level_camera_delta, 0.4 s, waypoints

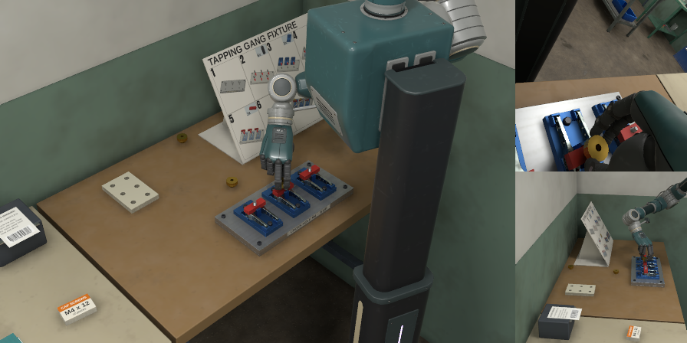R 59 1077 1318, -1 100 -4, -11 -4 -99, 22, tips 15 30 124, 24 67 125, 6 66 125, -10 41 57, -21 40 52. Base. Camera 1159, 0 62 78, 100 0 0

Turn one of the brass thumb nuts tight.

R501498501500608502485t502515495i497490497m500489496r499502499l500500500 B500500500
